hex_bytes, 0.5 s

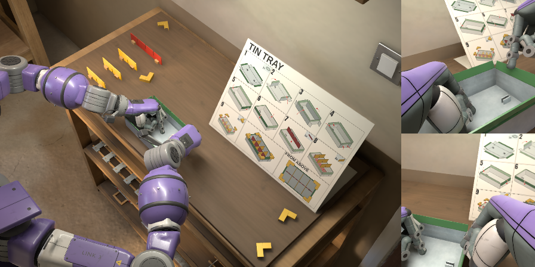R -72 1104 800, -22 85 47, 79 -13 60, 0, tips 21 44 80, 18 47 124, 6 44 74, -10 40 66. L -133 1157 873, 42 87 -25, -83 26 -49, 0, tips 21 -44 80, 17 -47 124, 6 -44 74, -10 -40 66. Base. Camera 1184, -1 80 60, 100 1 0

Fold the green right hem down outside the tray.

7288087D2800800800FFF8008008007EE8057FD800800800800800800800800800800800800FFF8008008007FD8177F5800800800800800800800800800
